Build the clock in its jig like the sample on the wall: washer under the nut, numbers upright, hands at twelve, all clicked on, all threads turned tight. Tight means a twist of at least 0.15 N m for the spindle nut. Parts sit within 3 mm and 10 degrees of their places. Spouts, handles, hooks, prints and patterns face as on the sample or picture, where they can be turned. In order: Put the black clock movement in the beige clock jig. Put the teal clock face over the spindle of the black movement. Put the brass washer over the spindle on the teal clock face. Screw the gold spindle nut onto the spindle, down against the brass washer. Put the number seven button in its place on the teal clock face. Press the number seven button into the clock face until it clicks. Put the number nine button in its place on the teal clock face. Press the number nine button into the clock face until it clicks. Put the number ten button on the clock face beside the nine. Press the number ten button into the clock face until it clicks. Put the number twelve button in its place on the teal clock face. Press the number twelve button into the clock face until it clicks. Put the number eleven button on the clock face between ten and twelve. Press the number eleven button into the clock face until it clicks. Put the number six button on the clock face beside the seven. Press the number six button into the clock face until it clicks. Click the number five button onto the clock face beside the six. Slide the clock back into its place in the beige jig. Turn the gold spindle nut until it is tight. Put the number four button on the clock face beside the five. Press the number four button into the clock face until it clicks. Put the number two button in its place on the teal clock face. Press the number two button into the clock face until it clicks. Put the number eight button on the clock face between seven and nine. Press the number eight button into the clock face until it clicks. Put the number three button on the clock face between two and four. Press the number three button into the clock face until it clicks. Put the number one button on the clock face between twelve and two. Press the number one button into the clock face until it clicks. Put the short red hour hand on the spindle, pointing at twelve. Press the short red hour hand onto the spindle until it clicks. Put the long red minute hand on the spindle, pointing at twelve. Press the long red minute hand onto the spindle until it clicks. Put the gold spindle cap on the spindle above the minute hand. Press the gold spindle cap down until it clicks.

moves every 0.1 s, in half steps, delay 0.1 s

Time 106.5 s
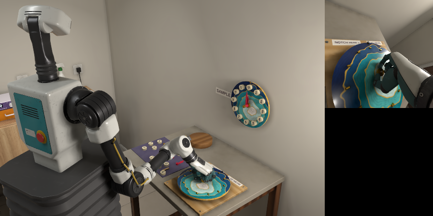C524 R542720540500600501596500473007t518531606i520562607m506545563r490542556l478542551e463675486

R496498493498550501500
R496498493496550501500
R496498493496534501500
hold
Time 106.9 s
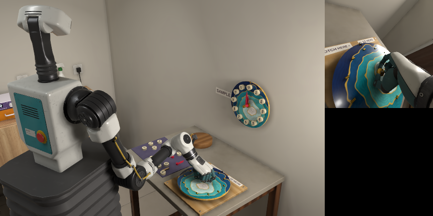C524 R542720540500600501584500446007t517531606i520561607m506546562r490542556l478542551e466673494

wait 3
Rt501507497i500493497
R494496492t499500500i500499500
Rt500498500i500502500
R496498493498498501500t500496500i500504500
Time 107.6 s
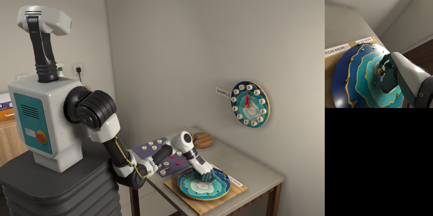C524 R542720540500600501584500445009t517530607i520563608m506545563r490542556l478542551e466673494

R495498494498484499500t499493499i499506499m500500502r500499502l500499501
R497498497500466500500t499494499i499506499m500499507r500499504l500500503
R498496499500444500500i497505500m500498508l500499503
R500496500500428500500t500499500i497502500m500499508r500499506l501498506
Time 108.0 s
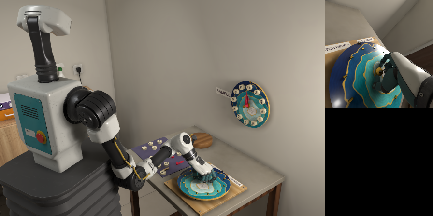C524 R542720539500600500591500459019t517523606i519569607m506544567r490541559l478541553e464675488

R498496499500418500500t500501500m500500505
R498496499500418500500i499499500m500500503r500500504l500500503
R498496501500432500500m500500502r500500502l500500502
R499496502501452498500t500501500r500500502
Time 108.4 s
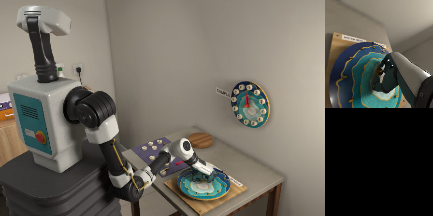C524 R542720539500600499599500512018t517523606i517570607m506544573r490540564l478540558e464676475

R499498502502474499500
R498498501502490501500
Rl500500501
hold
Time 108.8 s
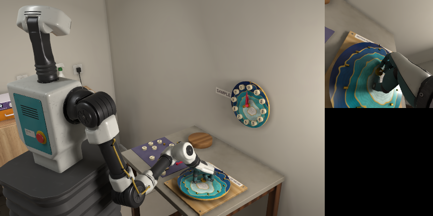C524 R542720539500600500596500529017t517524606i517570607m506544574r490540566l478540559e465676472

hold
R499498502t501505500i501495500
R499500502
hold
R498498501500502500500t500499500i500495500
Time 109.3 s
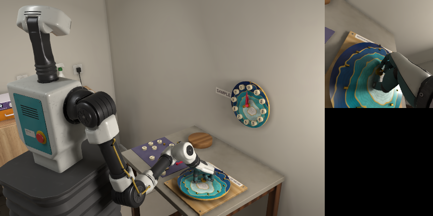C524 R542720539500600500596500528012t518528606i518566607m506544574r490540566l478540560e465676472

R498498501500510500500t499497500
R498498501498524499500t500500499i500498499
R496500499498540499500t500507497i501494496m500500498r500500498l501500498
R496500499500550500500t501514495i502489494m500500497r500500497
